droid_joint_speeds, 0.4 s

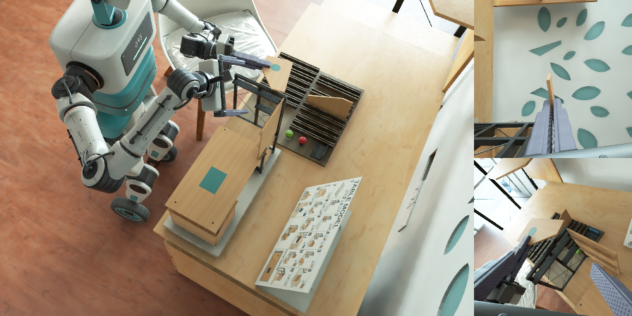R joints 99 48 -65 104 104 -71 -131, 505 -73 503, 38 64 -66, 34 -77 -54, 128. L joints 40 16 -53 131 -30 -90 -34, 543 89 433, 100 4 -3, 3 11 99, 4. Torso joints 381. Base. Camera 693 -792 1457, -12 46 -88, 95 31 3

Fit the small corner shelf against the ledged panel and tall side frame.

[0.00, 0.02, 0.01, 0.02, 0.01, 0.00, 0.01, 0.00, 0.00, -0.01, -0.01, 0.01, -0.01, -0.02, -0.01, 1.00, 0.000, -0.018, 0.000, -0.061]
